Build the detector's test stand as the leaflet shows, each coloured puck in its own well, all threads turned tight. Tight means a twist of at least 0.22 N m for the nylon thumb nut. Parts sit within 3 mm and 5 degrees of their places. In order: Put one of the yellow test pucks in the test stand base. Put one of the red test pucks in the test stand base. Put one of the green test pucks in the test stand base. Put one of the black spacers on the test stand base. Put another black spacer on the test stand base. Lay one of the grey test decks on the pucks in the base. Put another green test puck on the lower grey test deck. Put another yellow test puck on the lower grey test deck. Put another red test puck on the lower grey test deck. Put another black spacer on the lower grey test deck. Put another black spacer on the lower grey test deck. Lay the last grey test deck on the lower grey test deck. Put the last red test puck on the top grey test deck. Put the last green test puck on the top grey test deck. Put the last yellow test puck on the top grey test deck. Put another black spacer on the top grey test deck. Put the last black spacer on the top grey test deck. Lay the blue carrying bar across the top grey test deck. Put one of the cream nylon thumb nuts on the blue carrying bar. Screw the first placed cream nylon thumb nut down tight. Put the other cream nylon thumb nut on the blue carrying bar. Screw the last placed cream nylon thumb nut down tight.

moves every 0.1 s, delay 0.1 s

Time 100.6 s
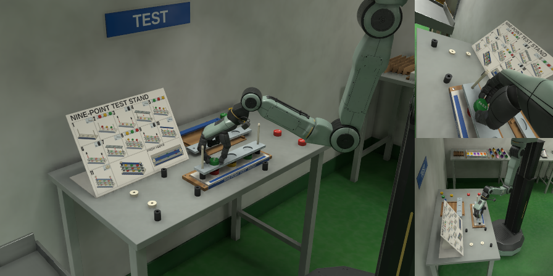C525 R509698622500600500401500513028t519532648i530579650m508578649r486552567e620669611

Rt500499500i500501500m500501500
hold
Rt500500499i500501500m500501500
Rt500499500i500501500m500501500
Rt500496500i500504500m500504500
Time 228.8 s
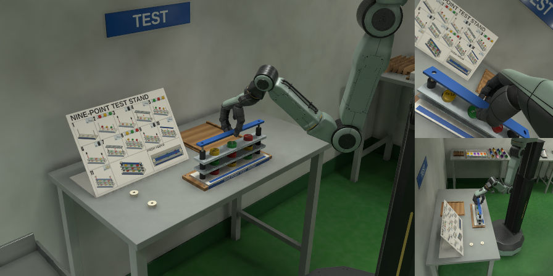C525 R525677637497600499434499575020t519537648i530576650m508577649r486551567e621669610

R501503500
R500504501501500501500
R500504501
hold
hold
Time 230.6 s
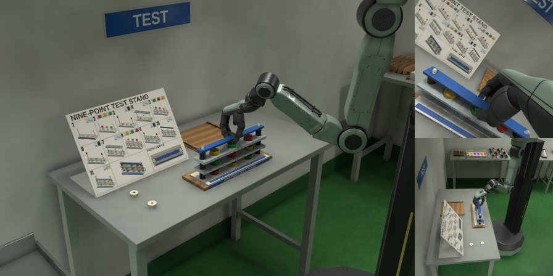C525 R525682637496600500433497575020t519537648i530576650m508577649r486551567e626669610

Rt500499500i500501500m500501500
hold
Ri500501500m500501500
Rt500500499i500501500m500501500
Rt500497500i500503500m500503500
Rt500497500i500503500m500503500
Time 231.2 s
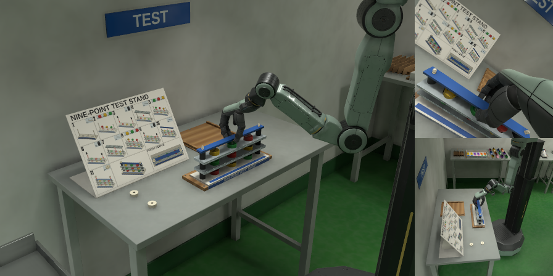C525 R525683637496600500433497575025t519535648i531579651m508579650r486551567e626669610

Rr500499501
Rm500499500r500498506
R500495500t500497500i500502499m500502500r500497508
R500487500t500494500i500504499m500504500r500498508
R500482500r500499506
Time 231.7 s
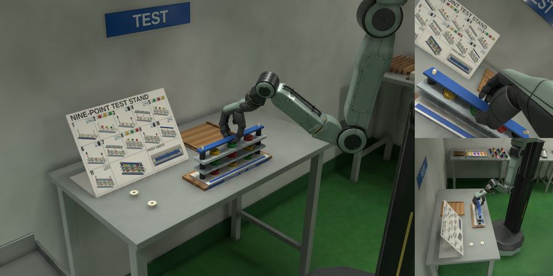C525 R526681637496600500433497575032t519531648i531582650m508582650r487549574e625669610

R500484500r500500504
R500490500
R500496500
R500499500
hold
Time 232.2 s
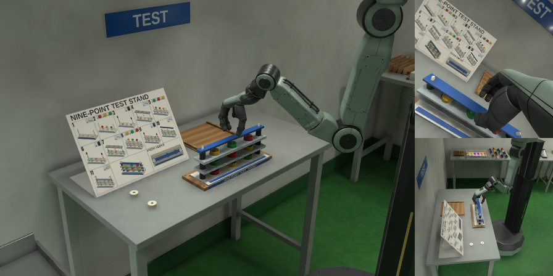C525 R526675637496600500433497575040t519526648i531585650m508585650r487548579e621669610

hold
Rt501499501i500502501
Rt500491502i498512503m499489493
Rt500477502i495523502m498477475
Rt500468499i493529499m499470454
Rt501471497i494527496m501480451
Rt501482497i494517496
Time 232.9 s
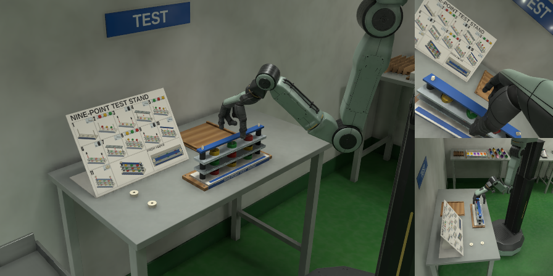C525 R526675637496600500433497575072t519495649i524618651m507554604r487548579e621669610

Ri496507498
Rm500500496
hold
Rm500500499
R496497496t500503501i500497501
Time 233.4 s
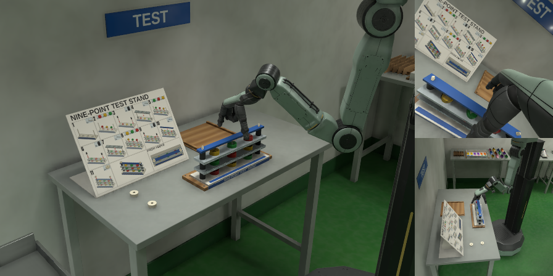C525 R526675637496600500433497575083t520487647i520625648m508553590r487548579e621669610

R488493490500499499500t500507501i500494501
R479489482t500510501i500491501
R471484474500498500500t499510500i499490500
R466485469500498499500t499510500i499490500
R463488466500498499500t500510500i500490500
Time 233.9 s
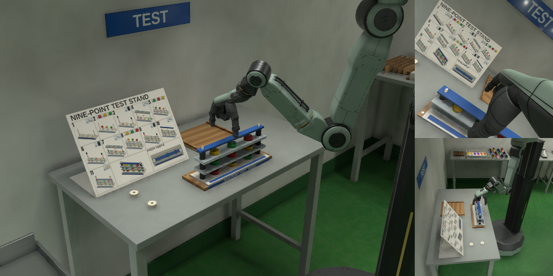C525 R513669626497600500432498573063t519500649i519611650m508553590r487548579e606666608

R461496465500498500500t500511500i500490500
R461505464499498500500t500511500i500490500
R462513466499497500500t500511500i500489500
R463520467500497500500t500510500i500489500
R465525468500498500500t500510500i500489500
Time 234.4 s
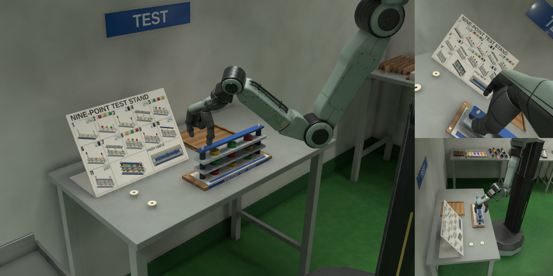C525 R494671608499600500429499570040t519515649i519596650m508553590r487548579e592661603

R466527468499498500500t500509500i500495500
R465527469499498500500t500502500i500495500
R465527469499498501500t500502500
R466527469499497501500t500502500i500496500
R467526471t501510498i501490498m500500497r500500498
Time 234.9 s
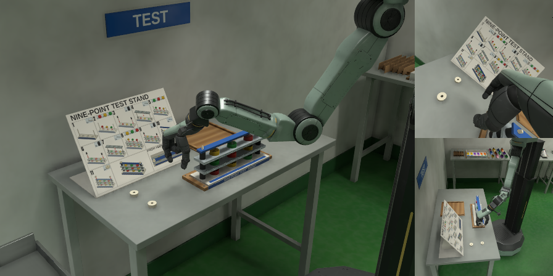C525 R475686590500600500426500568027t519524649i520587650m508552589r487548579e581654595

R469524472500498501500t500501500i500499500m500500501r500500501
R472523475500498501500i500502500m500500501r500500501
R477521479499498501500i499505501
R482519485
R487517490
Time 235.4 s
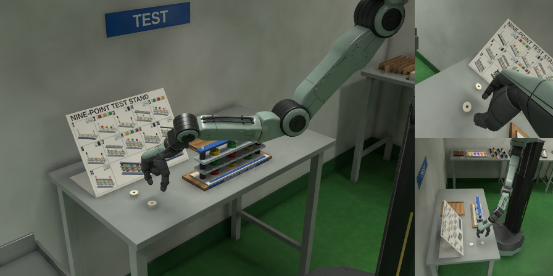C525 R460698576501600500424500565024t519526649i520586650m508552590r487548580e568643588

R493514494
R497510498
hold
hold
R500500500500500500500
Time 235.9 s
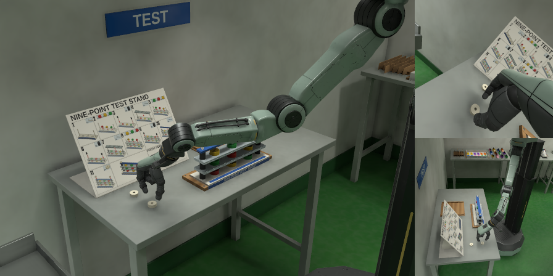C525 R457704574500600500424500565025t519525649i520587650m508552590r487548580e564638585

hold
R500500500
R500504500
R500511501
R500516500
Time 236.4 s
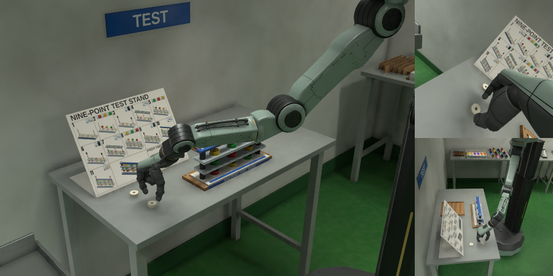C525 R456705574500600500424500565025t519525649i520587650m508552590r487548580e563638585

R500517500
R500515500t500503500i500499500
R500511500t500506499i500495499m500500499r500500499
R500506500t500502500i500499500m500501500r500501500
R500502500i500499500r500500501
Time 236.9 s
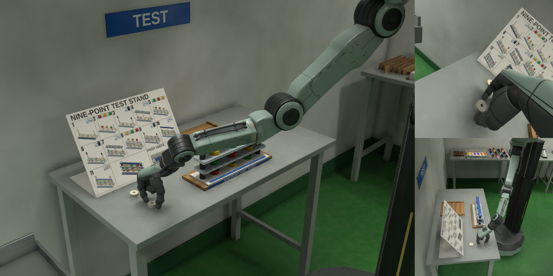C525 R456713574500600500424500565020t519529648i520584650m508552589r487548579e562636585

Rm500500501r500500501
Rt500501500
Rt500504500i500496500
Rt500508500i500493500
Rt500510500i501490500
Rt500505500i500495500
Rt500500499i500499500
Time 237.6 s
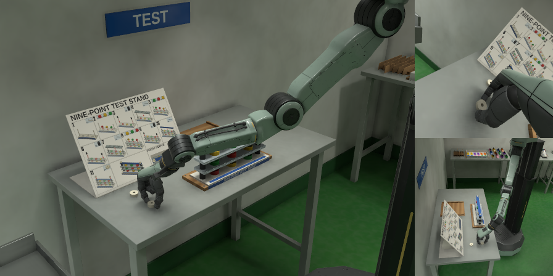C525 R456713574500600500424500565012t519535649i520580650m508552590r487548580e562636585

Rt501503498i501495498m500500499r500500498
Rt501508498i501491498m500499496r500500496
Rt501510498i501490498
Rm500500496r500500496
Rt501510498i502490498m500500496r500500497
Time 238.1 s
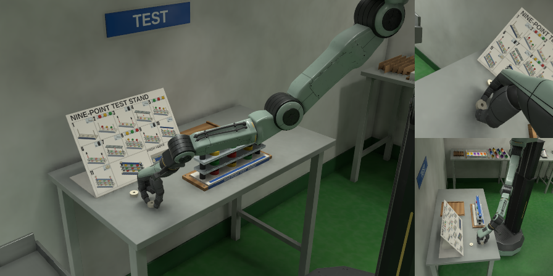C525 R456713574500600500424500565010t519536648i520578650m508552586r487549576e562636585

Rm500500496r500500497
Rm500500496r500501497
R500500500
R501492501i501490497m500500496r500501497
R503482503
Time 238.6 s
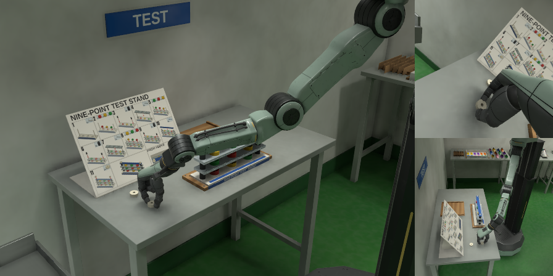C525 R456713574500600500424500565010t519536649i521578650m508552581r487549572e562636585

R508476508m500501497r500501497
R514474512500501500500
R517474515
R520475519500501499500m500501498r500501499
R523476523500502499500
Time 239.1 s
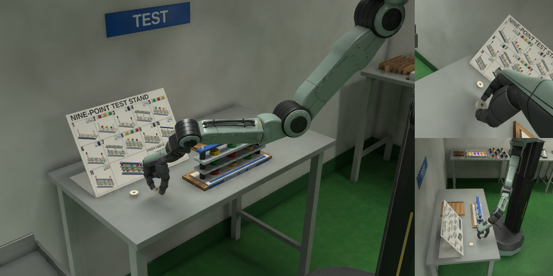C525 R462700579499600500424500565011t519536649i521578650m508553577r487551568e570645589

R527475526
R530473528500501499500
R531472529500502499500
R531472529501502499500
R531473529501502499500
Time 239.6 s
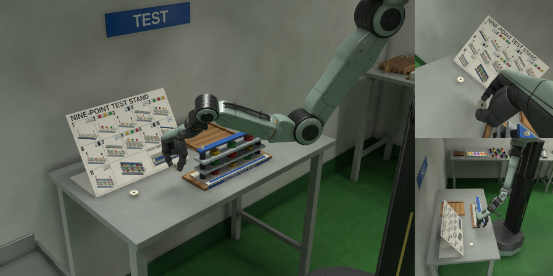C525 R477686593499600499426500567011t519536649i521578650m508554575r486551568e582655596

R530474528
R527477526500502499500
R524481523
R520487520501501499500
R517493516501501499500
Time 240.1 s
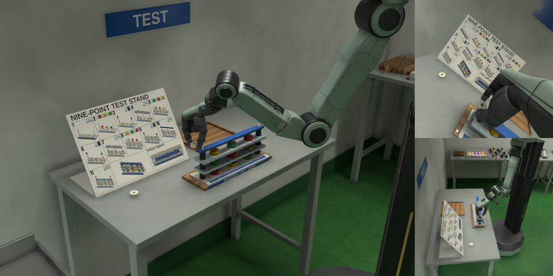C525 R493672607499600499428500569011t519536649i521578650m508554575r486551568e590660602

R511500511
R505506506
R502506502
hold
R500500500
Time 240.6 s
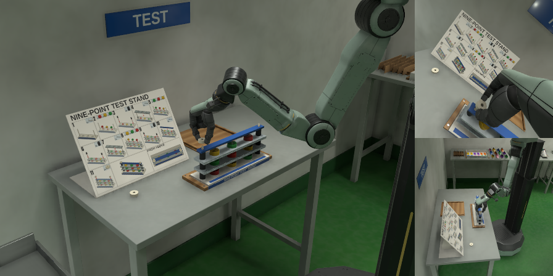C525 R498672612500600500429500570011t519536649i521578650m508554575r486551568e594662604

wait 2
R500502500
R500505500
R500506500
R500505500
R500504500
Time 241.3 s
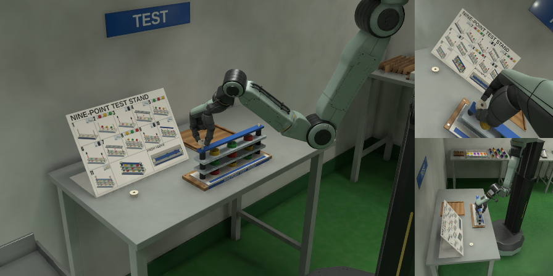C525 R498674612500600500429500570011t519536649i521578650m508554575r486551568e595662604

R500504500
R501504500
R501504500t502510498i501491498
R500504499
R500503500
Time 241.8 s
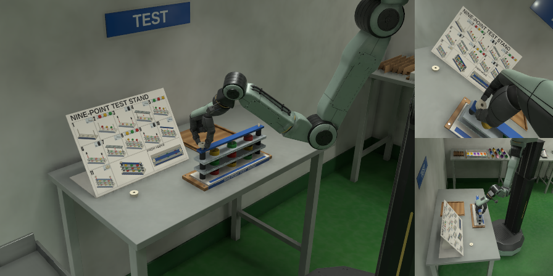C525 R498676612500600500429500570011t519536649i521578650m508554575r486551568e596663604

R500502500
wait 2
Rt501507498i501493498m500500501r500500501
Rt500497500i500503500m500500502r500499502
Rt499495500i501505500m500500503r500499503
Rt493497500i506503500m500500503r500499503
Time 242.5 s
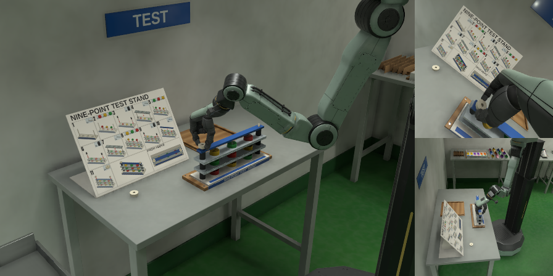C525 R498677612500600500429500570013t520534649i520580650m508554577r487551569e597663604

Rt487502500i513498500m500500503r500500503
Rt484507500i516493500m500499503
Rt488509500i512491500r500500502
Rt496509500i504492500m500500502
Rt504511499i497490498
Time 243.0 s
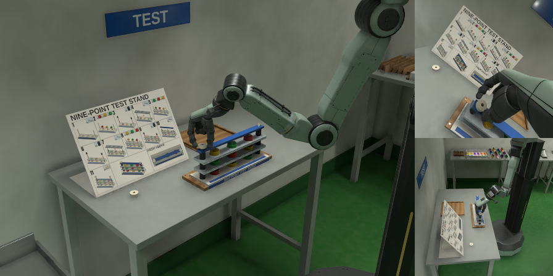C525 R498677612500600500429500570004t502540649i539573650m508553581r487550573e597663604

Rt509512499i494489497r500500501
Rt510507500i495492498m500500501
Rt510506500i495493498
Rt510506499i494493497
Rt511506499i493494497
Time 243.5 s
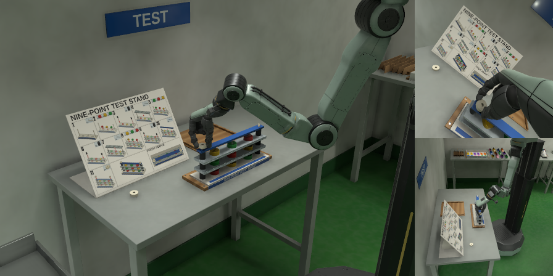C525 R498677612500600500429500570001t505542649i535571650m508553583r487550574e597663604

Rt512507498i493493497r500500501
Rt513508498i493493497
Rt514509497i494492497m500500501
Rt513510497i494491497
Rt511512497
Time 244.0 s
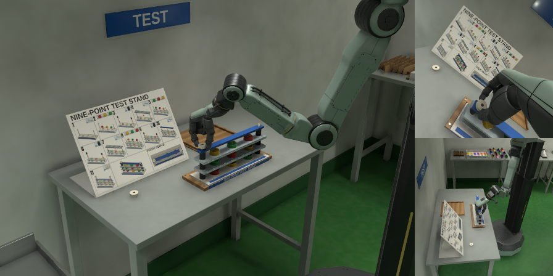C525 R498678612500600500428500570011t515536649i524577651m508553583r486550575e597663604

Rt505500499i496501499
Rt503497499i498503499
Rt501496500i499504500
Rt497498500i504503500
Rt489501500i510500500
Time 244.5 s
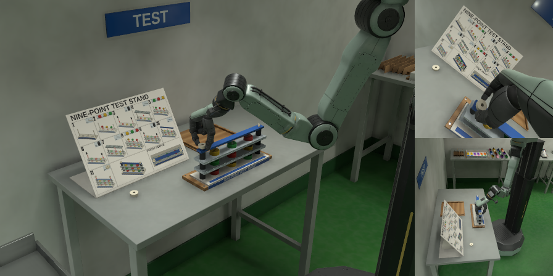C525 R498677612500600500429500570016t519532649i521581650m508553584r486550575e597663604

Rt484506500i515495500
Rt485509500i514492500
Rt493509500i508491500
Rt502510499i500490499
Rt508512499i494488498
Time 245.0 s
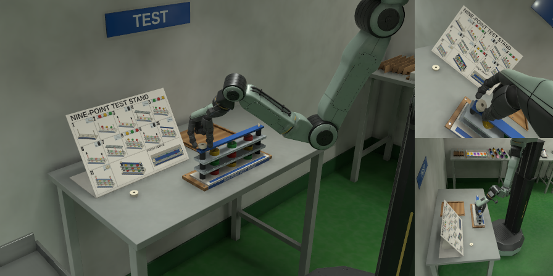C525 R498677612500600500429500570004t501541649i539573650m508553584r486550575e597663604

Rt509511499i493489497
Rt510507500i495493498
Rt511506499i495493497
Rt511506499i494493497
Rt512506498i493493497
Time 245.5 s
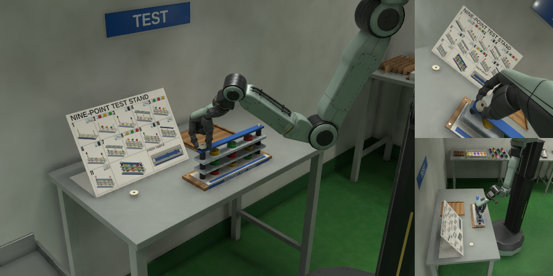C525 R498677612500600500429500570002t505541649i535572651m508553584r486550575e597663604

Rt513507498i492493497
Rt514509497i493492496
Rt514510497i494491496
Rt512512497i495490497
Rt509513497
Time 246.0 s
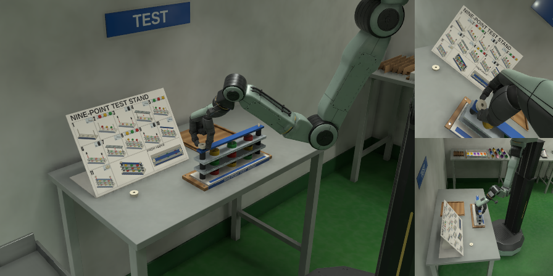C525 R498678612500600500429500570011t516535649i524578650m508553584r486550575e597663604

Rt502499500i498502500
Rt500496500i500504500
Rt498496499i502504499
Rt492499499i507501500
Rt486504499i514497500
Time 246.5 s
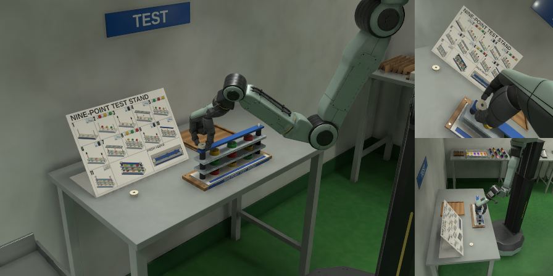C525 R498677612500600500429500570017t519532649i522582650m508553584r486550575e597663604

Rt484508500i516492500
Rt489509500i511491500
Rt498510500i502491499
Rt506511499i495490498
Rt509511499i493489497
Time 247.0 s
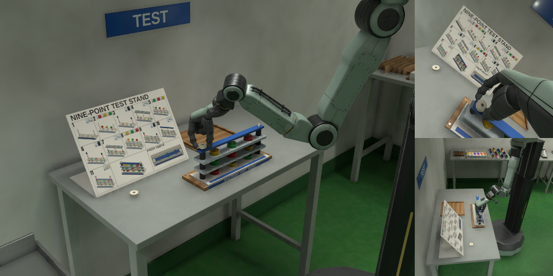C525 R498677612500600500429500570001t502542649i538571650m508553584r486550575e597663604

Rt510507500i495493498
Rt510506500
Rt511506499i495494497
Rt512507498i494494497
Rt513507498i493494497
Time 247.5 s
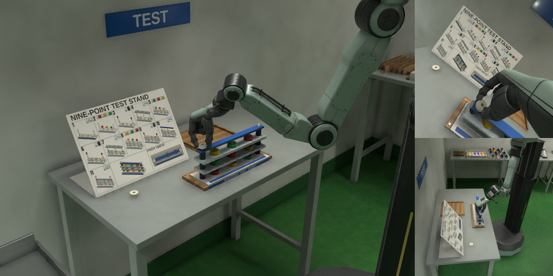C525 R498677612500600500428500570003t506541649i534573650m508553584r486550575e597663604

Rt513508497i493493497
Rt512509497i493492497
Rt511510497i494491497
Rt509511497
Rt504499500i497502500
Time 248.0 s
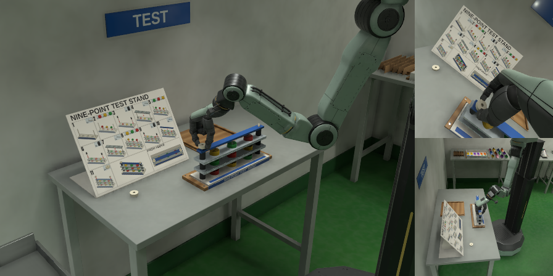C525 R498678612500600500429500570010t517536649i522577650m508553584r486550575e597663604

Rt502496499i499505500
Rt501496500i500505500
Rt495498500i505503500
Rt488502500i511498500
Rt483507500i515494500
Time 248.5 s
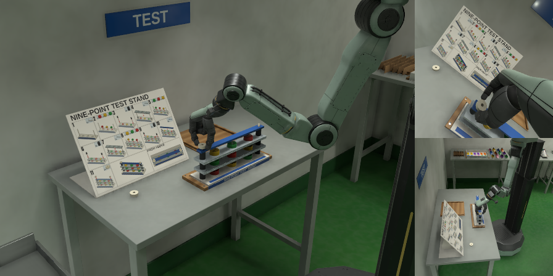C525 R498677612500600500429500570017t516532649i524582650m508553584r486550575e597663604

Rt486509500i514491500
Rt494509500i506491500
Rt504511499i498490498
Rt509512499i493489497
Rt511507500
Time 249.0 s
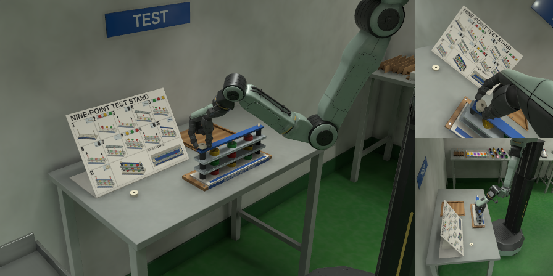C525 R498678612500600500429500570000t503544649i536570650m508553584r486550575e597663604

Ri495493498
Rt511506499i495493498
Rt511506498i494494497
Rt512506498i493493497
Rt513508498i493493497
